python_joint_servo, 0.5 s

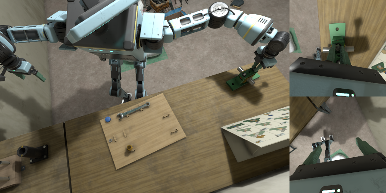R joints 139 77 -80 126 113 -111 54, 353 -356 247, 0 0 -100, 0 -100 0, 110. L joints 103 120 -85 61 101 -86 51, 68 831 111, 1 -1 -100, 94 33 0, 16. Torso joints 383. Base. Camera 705 358 973, -40 -14 -91, -16 98 -8
right.servo_j([2.430, 1.341, -1.392, 2.207, 1.966, -1.932, 0.948])
right.gripper.move(0.110)
left.servo_j([1.805, 2.096, -1.487, 1.071, 1.768, -1.508, 0.882])
left.gripper.move(0.016)
torso.move(0.383)
base.move(0.000, 0.000, 0.000)

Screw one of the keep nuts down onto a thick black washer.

right.servo_j([2.428, 1.341, -1.394, 2.208, 1.963, -1.930, 0.948])
left.servo_j([1.877, 2.092, -1.488, 1.072, 1.701, -1.540, -0.267])
left.gripper.move(0.009)
torso.move(0.384)
